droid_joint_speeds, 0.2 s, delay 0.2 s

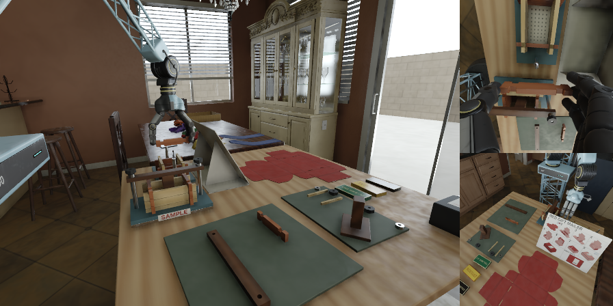R joints -37 32 1 108 -1 41 38, 558 384 232, 0 -1 -100, 100 0 0, 136, tips 0 -81 176, 30 66 179, 0 78 177, -30 68 179. Torso joints 529. Base. Camera 411 -573 439, 37 88 -29, 92 -40 -4

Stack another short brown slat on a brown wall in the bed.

[-0.15, 0.35, -0.01, -0.20, 0.01, -0.14, 0.17, 0.21, 0.000, 0.000, 0.000, 0.000, 0.000, 0.000, 0.000, 0.000, 0.000, 0.000, 0.000, 0.000, 0.001, 0.000, 0.000, 0.00]
